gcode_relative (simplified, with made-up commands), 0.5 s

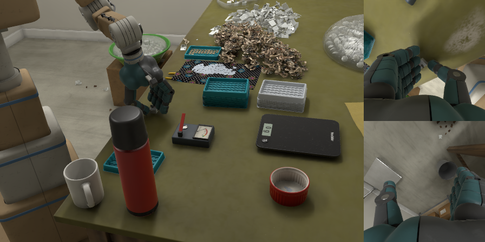R 662 -242 872, 0 0 -100, 0 100 0, 156, tips 0 -96 181, 43 93 184, 14 93 184, -14 93 184, -43 93 184. L 281 398 776, -6 18 -98, 4 -98 -19, 18, tips 0 23 180, 43 -22 183, 14 -22 183, -14 -22 183, -43 -22 183. Camera 1270 36 1413, -75 35 -56, 47 88 -7

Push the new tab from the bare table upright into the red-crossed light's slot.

T2 G91 G1 X0.7 Y0.6 Z4.3 A0.0 B0.0 C0.0 S16.9
T2 M100 (thumb) 0.0 -4.2 0.5
T2 M100 (ring) 0.0 3.7 0.0
